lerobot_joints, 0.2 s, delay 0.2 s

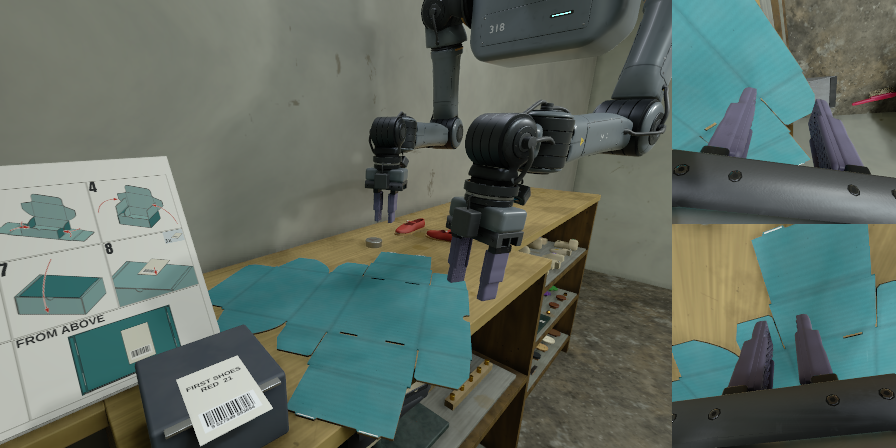R joints -16 2 -8 113 -6 -96 -8, 335 -198 128, 1 -1 -100, -38 93 -1, 24. L joints 14 -5 -9 78 -8 -89 0, 522 128 122, 7 -6 -100, 30 95 -4, 50. Torso joints 756. Base. Camera 983 338 349, -64 -72 -28, -74 67 -1
{"right_j1.pos": -16.0, "right_j2.pos": 2.5, "right_j3.pos": -8.1, "right_j4.pos": 112.9, "right_j5.pos": -5.5, "right_j6.pos": -96.4, "right_j7.pos": -8.3, "right_grip.pos": 26, "left_j1.pos": 14.4, "left_j2.pos": -4.9, "left_j3.pos": -8.7, "left_j4.pos": 78.0, "left_j5.pos": -8.4, "left_j6.pos": -88.6, "left_j7.pos": 0.4, "left_grip.pos": 53, "t1.pos": 756.4, "forward.pos": 0.0, "left.pos": 0.0, "turn_left.pos": 0.0}

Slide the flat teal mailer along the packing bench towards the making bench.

{"right_j1.pos": -22.8, "right_j2.pos": 13.6, "right_j3.pos": -27.5, "right_j4.pos": 117.3, "right_j5.pos": -10.1, "right_j6.pos": -90.6, "right_j7.pos": -2.5, "right_grip.pos": 0, "left_j1.pos": 26.5, "left_j2.pos": -5.1, "left_j3.pos": -6.4, "left_j4.pos": 58.8, "left_j5.pos": -15.5, "left_j6.pos": -76.2, "left_j7.pos": -10.2, "left_grip.pos": 0, "t1.pos": 756.4, "forward.pos": 0.0, "left.pos": 0.0, "turn_left.pos": 0.0}
